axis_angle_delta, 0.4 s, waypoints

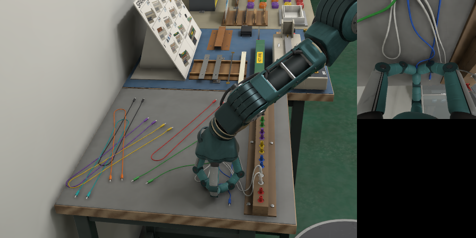R 459 243 0, 1 23 -97, -84 53 11, 1, tips 0 -9 136, 9 5 136, -6 3 135. Base. Camera 389 978 677, 16 -83 -54, -99 -16 -6

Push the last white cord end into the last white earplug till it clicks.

position: -0.1 0.0 -0.1; rotation: 0.83 -0.48 0.27 0.1; gripper: 0.8; thumb: 0.0 -0.5 0.0; index: 0.2 0.1 0.0; middle: -0.6 0.3 0.1
base: 0.0 0.0 0.0
